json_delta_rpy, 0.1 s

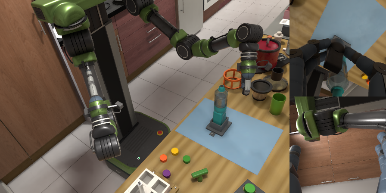R 337 -390 1186, -81 58 -2, -4 -8 -100, 126, tips 0 -75 146, 12 74 147, -12 74 147. L 751 57 1010, 4 5 -100, 39 -92 -3, 19, tips 0 17 143, 12 -19 146, -12 -19 145. Base. Camera 976 -772 1745, -53 53 -66, 79 60 -15

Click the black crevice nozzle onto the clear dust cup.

{"left": {"position": {"x": -14.8, "y": -8.0, "z": 16.1}, "rotation": {"roll": 0.0, "pitch": 0.7, "yaw": -0.4}, "grip": 0.03}}
